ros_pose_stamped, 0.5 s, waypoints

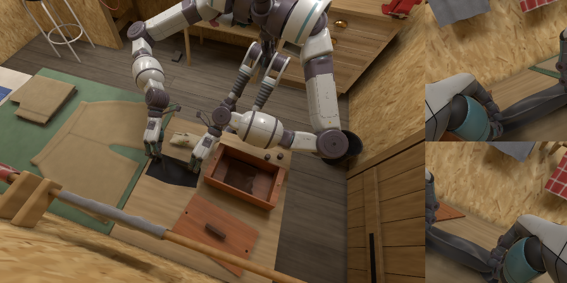R 790 -67 842, 31 30 -90, 87 28 39, 0, tips 17 55 150, 32 63 154, 5 70 154. L 735 103 842, 42 -6 -91, -88 -29 -38, 0, tips 22 -54 151, 30 -72 154, 6 -68 152. Camera 974 356 1690, -40 -27 -88, -59 81 2
right_pose: {position: {x: 0.7898, y: -0.0669, z: 0.8425}, orientation: {x: 0.559, y: 0.799, z: 0.217, w: 0.043}}
right_gripper: {position: 0.0000}
right_thumb: {thumb_x: 0.0171, thumb_y: 0.0553, thumb_z: 0.1504}
right_index: {index_x: 0.0323, index_y: 0.0635, index_z: 0.1536}
right_middle: {middle_x: 0.0053, middle_y: 0.0698, middle_z: 0.1542}
left_pose: {position: {x: 0.7353, y: 0.1026, z: 0.8421}, orientation: {x: -0.781, y: 0.586, z: -0.190, w: 0.104}}
left_gripper: {position: 0.0000}
left_thumb: {thumb_x: 0.0223, thumb_y: -0.0543, thumb_z: 0.1510}
left_index: {index_x: 0.0298, index_y: -0.0725, index_z: 0.1540}
left_middle: {middle_x: 0.0059, middle_y: -0.0682, middle_z: 0.1518}

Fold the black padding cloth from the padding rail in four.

right_pose: {position: {x: 0.7682, y: -0.0728, z: 0.8383}, orientation: {x: 0.560, y: 0.800, z: 0.212, w: 0.039}}
right_thumb: {thumb_x: 0.0249, thumb_y: 0.0822, thumb_z: 0.1376}
right_index: {index_x: 0.0285, index_y: 0.0439, index_z: 0.1437}
right_middle: {middle_x: 0.0063, middle_y: 0.0595, middle_z: 0.1493}
left_pose: {position: {x: 0.7144, y: 0.0967, z: 0.8370}, orientation: {x: -0.781, y: 0.587, z: -0.188, w: 0.103}}
left_thumb: {thumb_x: 0.0251, thumb_y: -0.0806, thumb_z: 0.1384}
left_index: {index_x: 0.0290, index_y: -0.0514, index_z: 0.1454}
left_middle: {middle_x: 0.0066, middle_y: -0.0634, middle_z: 0.1498}
